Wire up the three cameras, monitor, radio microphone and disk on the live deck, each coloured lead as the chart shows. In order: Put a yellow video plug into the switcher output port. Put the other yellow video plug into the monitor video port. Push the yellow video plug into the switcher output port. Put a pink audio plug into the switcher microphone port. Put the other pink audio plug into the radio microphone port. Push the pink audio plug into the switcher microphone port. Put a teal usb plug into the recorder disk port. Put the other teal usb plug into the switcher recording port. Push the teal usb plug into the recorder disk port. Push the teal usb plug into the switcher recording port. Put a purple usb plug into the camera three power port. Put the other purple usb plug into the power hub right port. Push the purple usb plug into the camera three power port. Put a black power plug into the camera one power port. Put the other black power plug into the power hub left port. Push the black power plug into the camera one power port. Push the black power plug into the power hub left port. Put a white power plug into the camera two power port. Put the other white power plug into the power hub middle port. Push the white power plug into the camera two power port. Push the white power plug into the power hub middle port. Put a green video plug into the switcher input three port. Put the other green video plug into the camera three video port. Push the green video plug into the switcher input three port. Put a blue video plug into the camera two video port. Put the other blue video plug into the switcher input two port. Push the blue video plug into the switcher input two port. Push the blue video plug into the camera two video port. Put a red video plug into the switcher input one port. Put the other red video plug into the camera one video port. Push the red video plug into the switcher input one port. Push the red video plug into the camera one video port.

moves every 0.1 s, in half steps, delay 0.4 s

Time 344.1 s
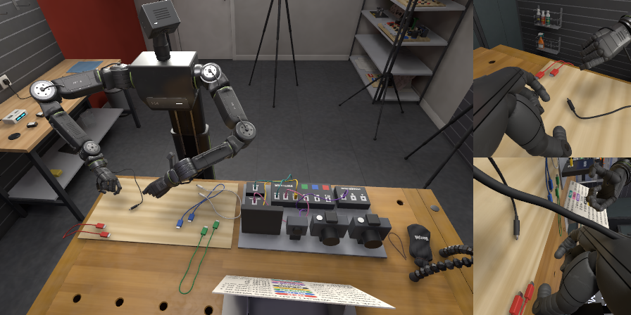C543 R360707423493576436596489476024t514514590i513565592m506536562r491534555l482533550e298628494 L410696422458576549575498566024t513486591i513436591m506463562r492466555l482467550e501666466

R496514508526480478500
R500514506530474482500 L502498502
R504516506536472488500
R506518506540470494500
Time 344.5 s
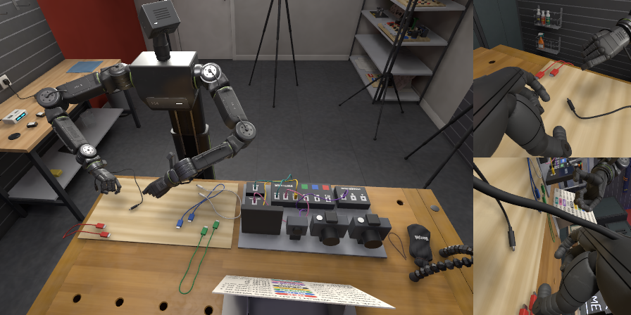C543 R361709424508580440594474477024t514514590i513565592m506536562r491534555l482533550e294641503 L410696422458576549575498566024t513486591i513436591m506463562r492466555l482467550e501666466

R506520508544472502500
R506522512546474506500
R508522514546480512500
R508524516546484516500
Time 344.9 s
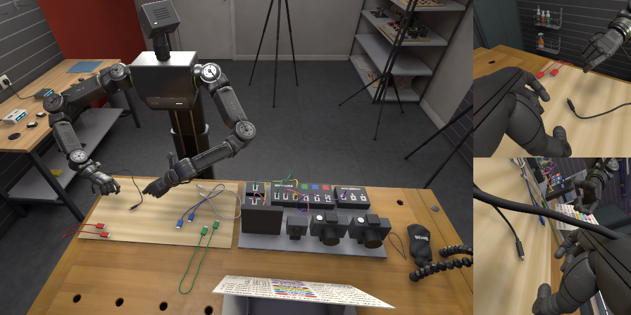C543 R361712425524588459593467485024t514514590i513565592m506536562r491534555l482533550e296649503 L410696422458576549575498566024t513486591i513436591m506463562r492466555l482467550e501666466

R508522516542492518500
R510522518540496520500
R510520520534502520500
R512518522532506520500
